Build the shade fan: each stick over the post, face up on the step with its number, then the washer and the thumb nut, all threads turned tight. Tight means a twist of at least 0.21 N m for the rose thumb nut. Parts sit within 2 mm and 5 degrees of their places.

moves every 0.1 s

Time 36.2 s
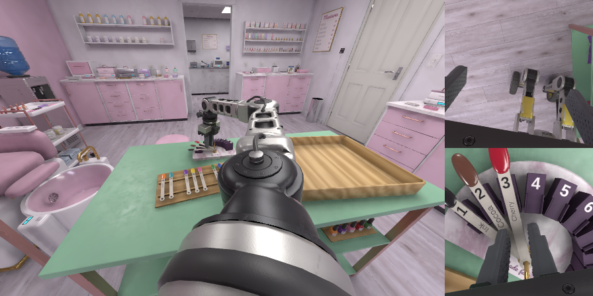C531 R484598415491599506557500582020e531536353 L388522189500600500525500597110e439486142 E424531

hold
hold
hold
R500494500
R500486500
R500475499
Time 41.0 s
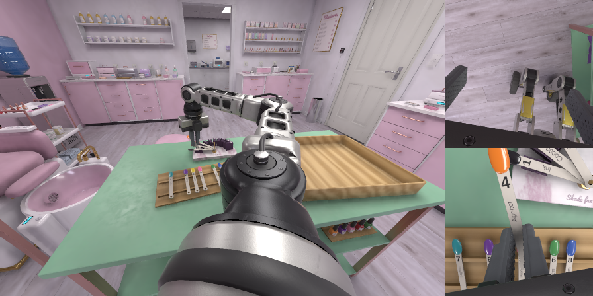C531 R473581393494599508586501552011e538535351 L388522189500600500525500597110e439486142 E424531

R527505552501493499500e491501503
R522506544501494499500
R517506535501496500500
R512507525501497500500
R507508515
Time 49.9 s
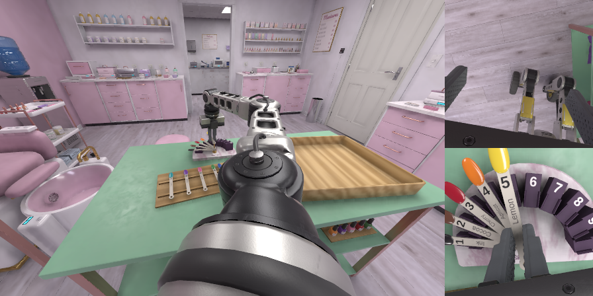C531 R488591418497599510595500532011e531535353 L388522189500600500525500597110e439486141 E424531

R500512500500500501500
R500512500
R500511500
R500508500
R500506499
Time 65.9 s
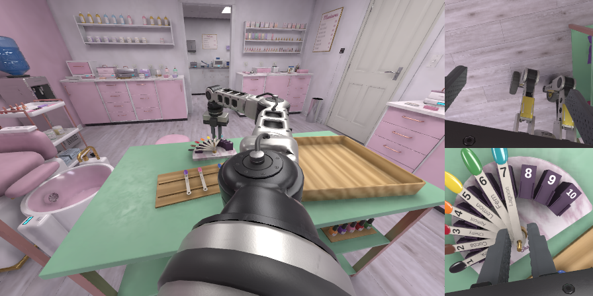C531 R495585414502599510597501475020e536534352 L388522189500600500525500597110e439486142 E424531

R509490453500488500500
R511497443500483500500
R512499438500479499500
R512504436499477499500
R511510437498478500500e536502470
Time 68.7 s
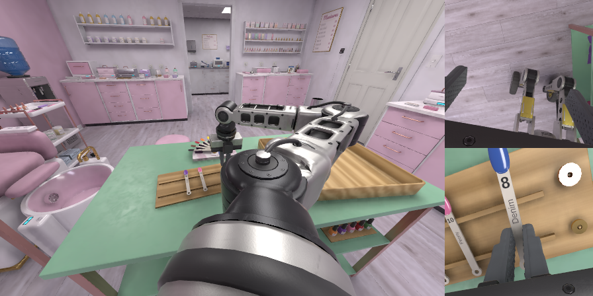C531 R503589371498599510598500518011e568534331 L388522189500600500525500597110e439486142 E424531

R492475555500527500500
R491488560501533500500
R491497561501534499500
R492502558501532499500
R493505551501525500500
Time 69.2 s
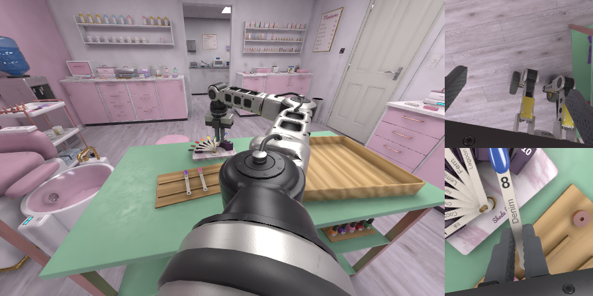C531 R499582402504600509592500462011e548533347 L388523189500600500525500597110e439487141 E424531

R494507543501518500500
R496508531502512500500
R498509519502508499500
R500510510501504499500
R500509504
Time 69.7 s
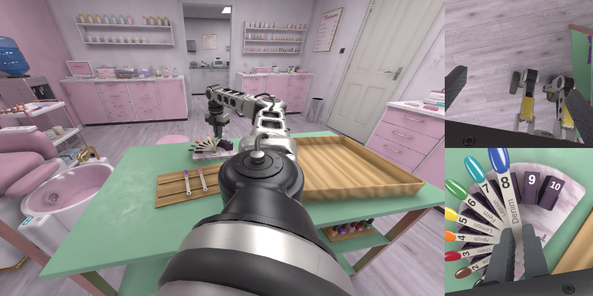C531 R497587417506599508582500443011e534535352 L388523189500600500525500597110e439487141 E424531

R500505501
R500502500
hold
hold
hold
R500502500
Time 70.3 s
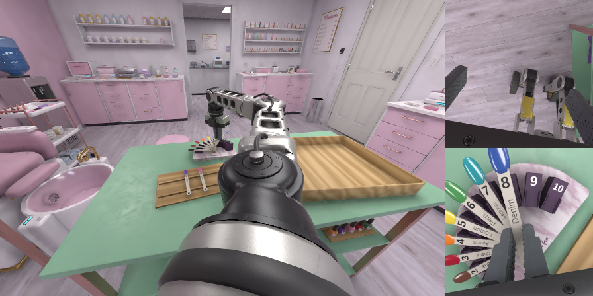C531 R497588417506599509582500443011e534535353 L388523189500600500525500597110e439487141 E424531

R500503500
R500505500
R500507500
R500510500
R500512500
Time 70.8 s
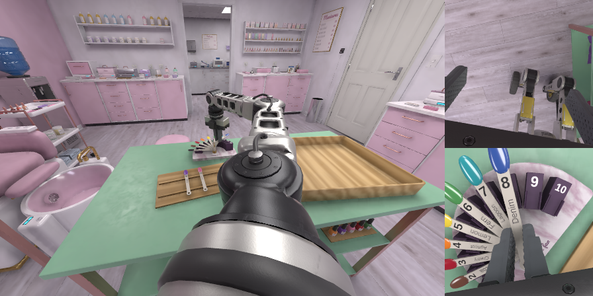C531 R497592417506599509582500443011e534535353 L388523189500600500525500597110e439487141 E424531

R500510500
R500507500
hold
R500501500
hold
hold
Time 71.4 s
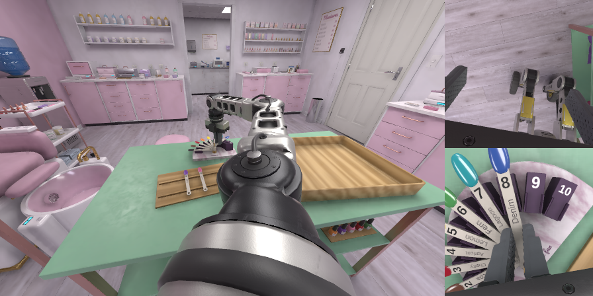C531 R497595417506599509582500443011e534535353 L388523189500600500525500597110e439487141 E424531

R500500500500500500510
R500500500500500500509
hold
hold
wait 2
R500494500
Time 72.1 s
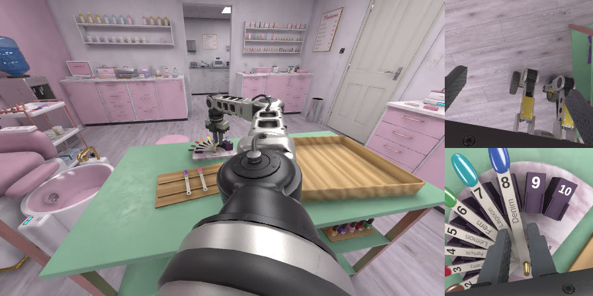C531 R497595417506599509582500443020e534535353 L388523189500600500525500597110e439487141 E424531

R500487499
R497479494500498500500
R493475485500495500500
R486481467499489501500e519499494
R480490451498483501500e523501492
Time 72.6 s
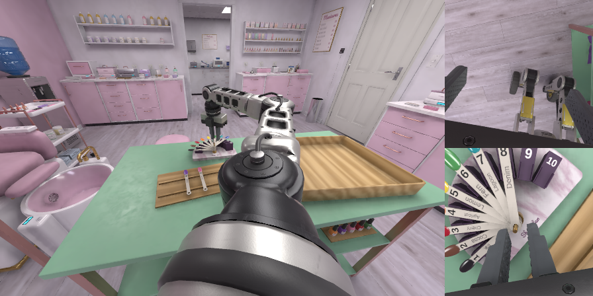C531 R492584407504600509588500453020e539534351 L388523189500600500525500597110e439486142 E424531

R476496443497478501500
R474498441497474501500
R474501439496473500500
R475503439496473500500
R475508440496474500500
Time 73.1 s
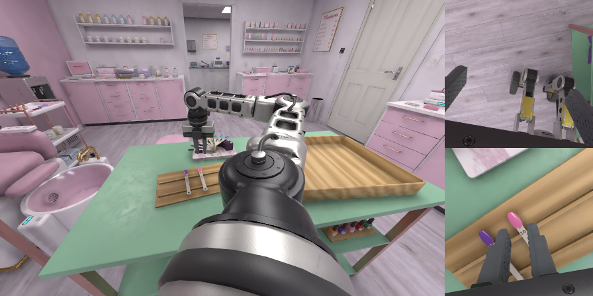C531 R480584378501600505600500495020e546533347 L388522189500600500525500597110e439486142 E424531

R476514443496476500500e493503504
R479521450497481500500e490505505
R482525459497485500500
R487526471498490500500
R492525482498494500500
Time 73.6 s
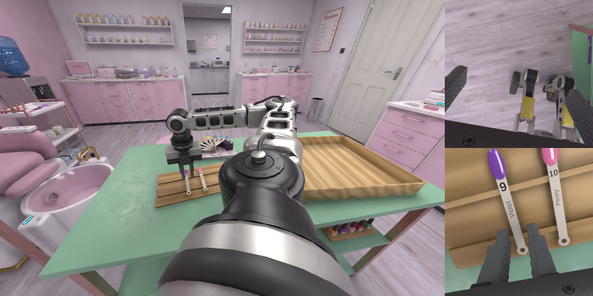C531 R469596352500600501596500528020e542534350 L388522189500600500525500597110e439486142 E424531

R496522491499497500500
R499518497
R500513500
R500510501
R500505500
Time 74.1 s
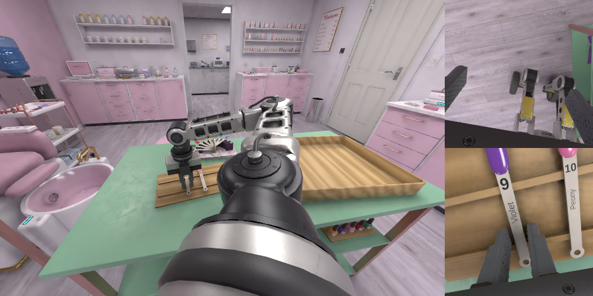C531 R469604351500600500595500530020e539534351 L388522189500600500525500597110e439486142 E424531

hold
hold
hold
R500500500500500500480
hold
hold
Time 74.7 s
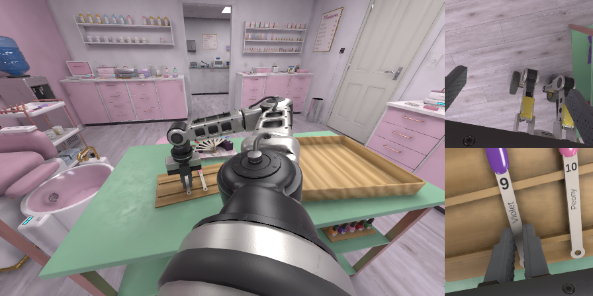C531 R469604351500600500595500530011e539534351 L388522189500600500525500597110e439486142 E424531

hold
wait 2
R500493500
R501485502500501500500
R505475510500505500500
R510468521500510500500
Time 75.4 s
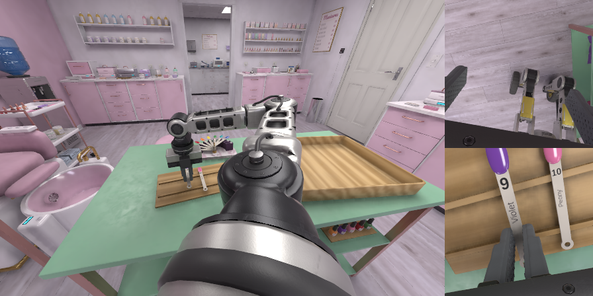C531 R470598353500600501596500527011e541534350 L388522189500600500525500597110e439486142 E424531

R516464535500516500500
R521464545500521500500
R524474551500527500500e509502496
R526485554500533500500e504503498
R527494557500536500500
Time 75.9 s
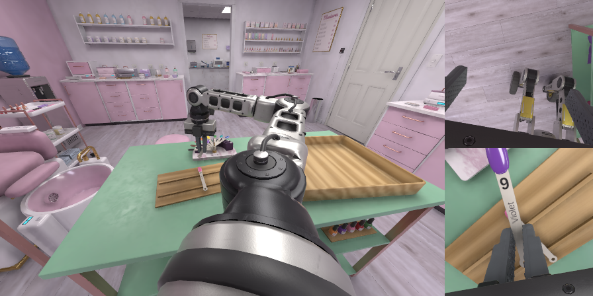C531 R481582377499600500598501482011e547534347 L388522189500600500525500597110e439486142 E424531

R527499558500536499500
R526503556501534499500
R524505553501530500500
R522506547501525500500
R518507540501520499500
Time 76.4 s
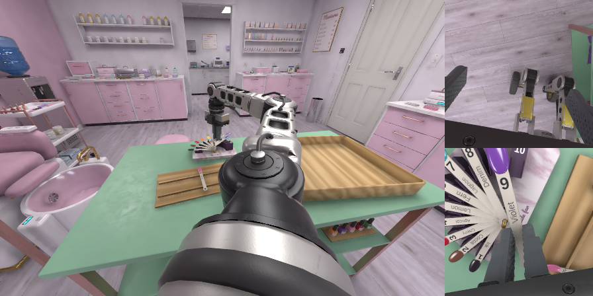C531 R496583408499600499569500427011e540534350 L388522189500600500525500597110e439486142 E424531

R512508529502514499500
R507509518501508499500
R504509509501504499500
R501509504
R500506501
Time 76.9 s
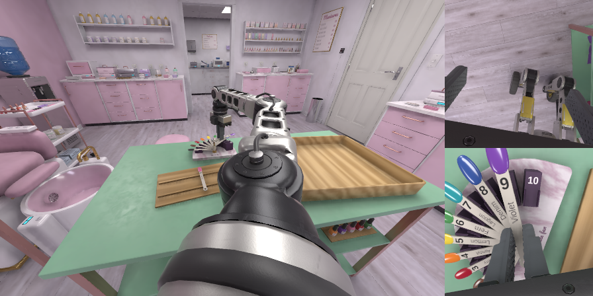C531 R499588415500600500560500420011e535534352 L388522189500600500525500597110e439486142 E424531

hold
hold
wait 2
R500502500
R500503500
R500505500
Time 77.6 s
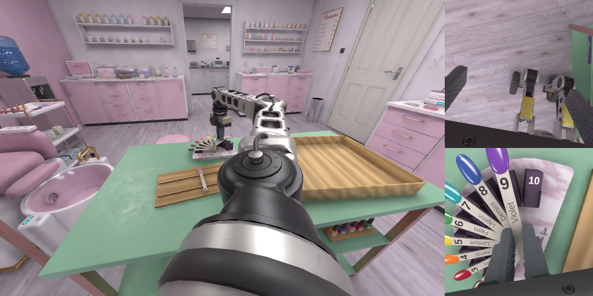C531 R499588415500600500560500420011e535535352 L388522189500600500525500597110e439486142 E424531

R500507500
R500509500
R500510500
R500508500
R500506500
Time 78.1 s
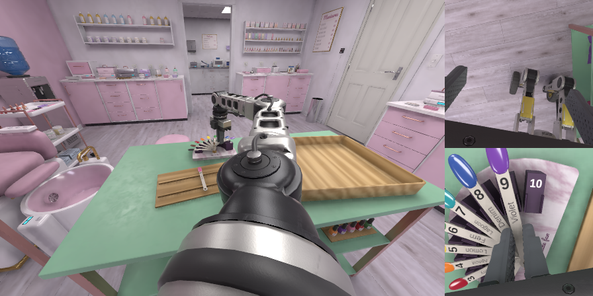C531 R499593415500600500560500420011e535535352 L388522189500600500525500597110e439486142 E424531

hold
R499501500
hold
R500500500
R500500500500500500510
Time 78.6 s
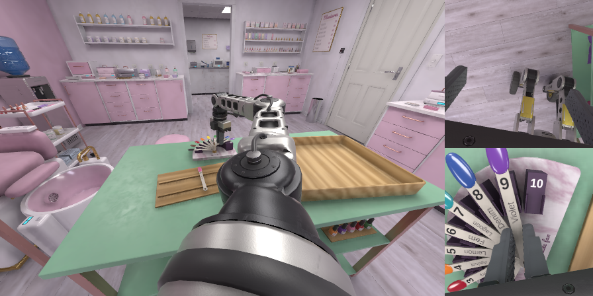C531 R499594415500600500560500420011e534535352 L388522189500600500525500597110e439486142 E424531

R500500500500500500509
hold
hold
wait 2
R500494500
R500487499500499500500
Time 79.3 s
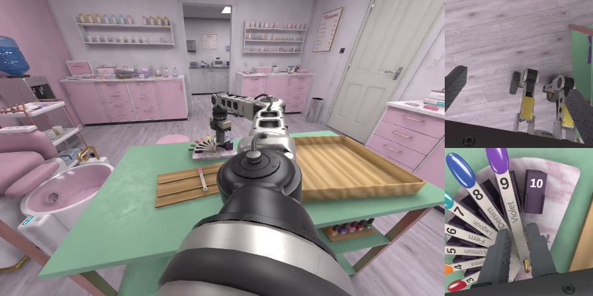C531 R499593415500600500560500420020e534535352 L388522189500600500525500597110e439486142 E424531

R498480491500496500500
R496477482500491500500
R491482467500483500500e524500492
R488490454500477500500e529501488
R487496449499471500500e528498486
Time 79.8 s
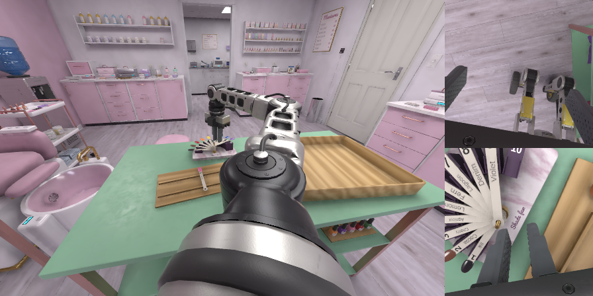C531 R496584404500600501574500433020e544534348 L388522189500600500525500597110e439486142 E424531

R488499450499467500500
R487501451499465500500
R486502450499465500500
R486507450499467500500
R487513452499470500500e506502496
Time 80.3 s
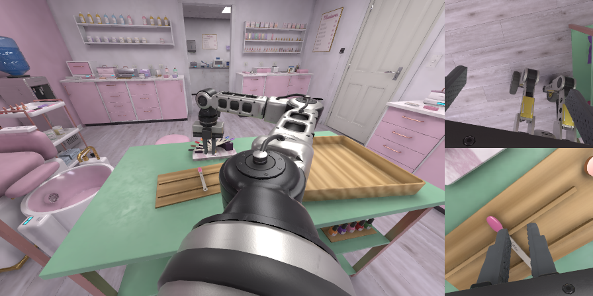C531 R488585374500600501600500495020e553533343 L388523189500600500525500597110e439486142 E424531

R489520455499475500500
R490525460499479500500
R492526471499485500500
R495525482499491500500
R497522492499496500500
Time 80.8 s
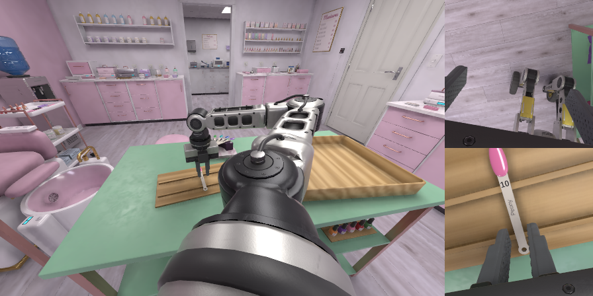C531 R483597356500600500596500529020e554532343 L388522189500600500525500597110e439486142 E424531

R499519498
R500514500
R500510500
R500505500
hold
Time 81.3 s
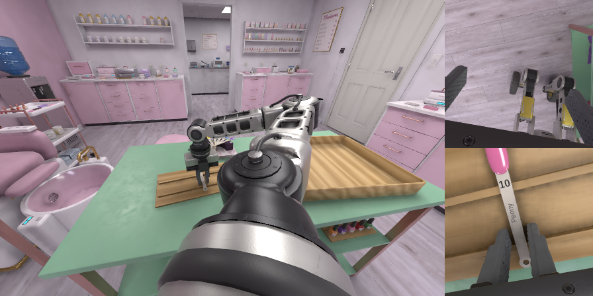C531 R483604355500600500595500530020e552532344 L388522189500600500525500597110e439486142 E424531

hold
R500500500500500500480
hold
hold
hold
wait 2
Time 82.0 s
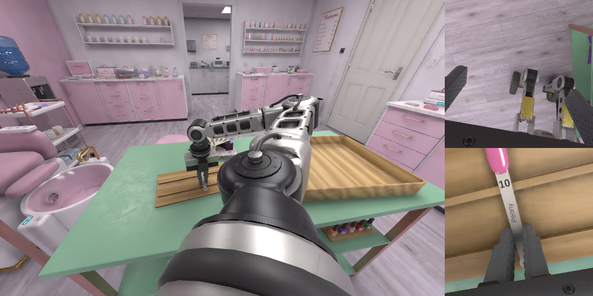C531 R483604355500600500595500530011e552532344 L388522189500600500525500597110e439486142 E424531

R500493500
R501486502
R503476508500505500500e505503497
R505468517500512500500e507504496
R508464529500519500500e503502498
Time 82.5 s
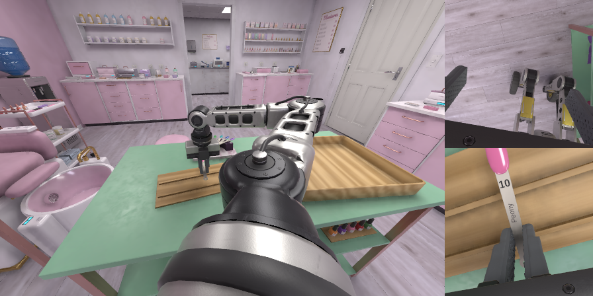C531 R485592361500600500598500518011e554533343 L388523189500600500525500597110e439486142 E424531

R511466536500524500500e501500499
R512474538500528500500e499501501
R512484537500531500500
R511492538500533500500
R511498538501534499500
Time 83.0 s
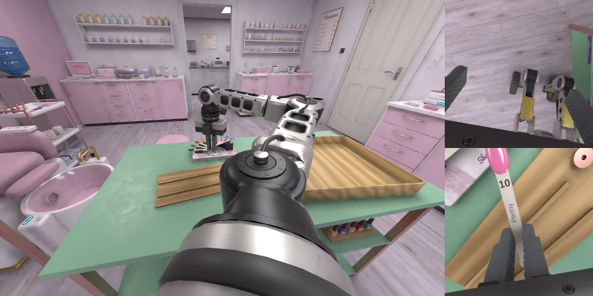C531 R491582382499600499592500461011e553533344 L388522189500600500525500597110e439486142 E424531

R511500538501535499500
R511501538501535500500
R512502539501532500500
R512503539500529500500
R511504537500526500500
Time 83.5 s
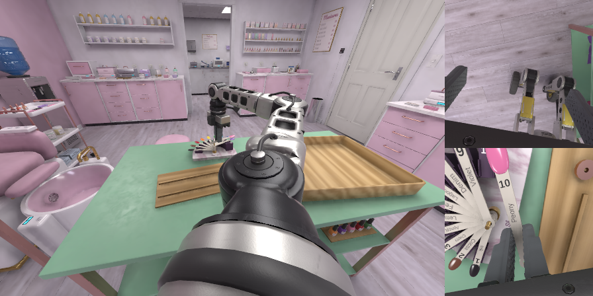C531 R497582401500600499557500418011e546533348 L388522189500600500525500597110e439486142 E424531

R510506534501523500500
R507508525501517500500
R504509516501510499500
R502509508501505499500
R501508503
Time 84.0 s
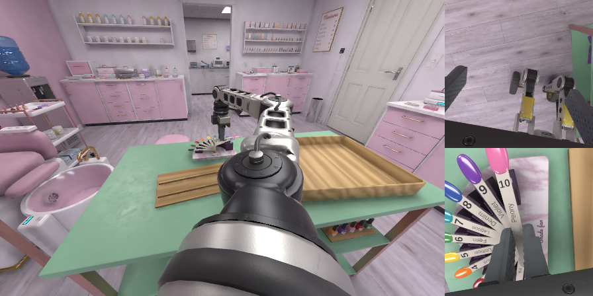C531 R500587412500600500532500405011e538534351 L388522189500600500525500597110e439486142 E424531

R500505501
hold
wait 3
R500501499
R500503499
R500505500
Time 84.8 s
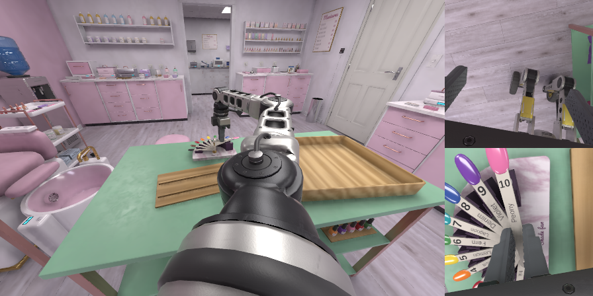C531 R500588412500600500532500405011e538534351 L388522189500600500525500597110e439486142 E424531

R500506500
R500508500
R500509500
R500507500
R499505500
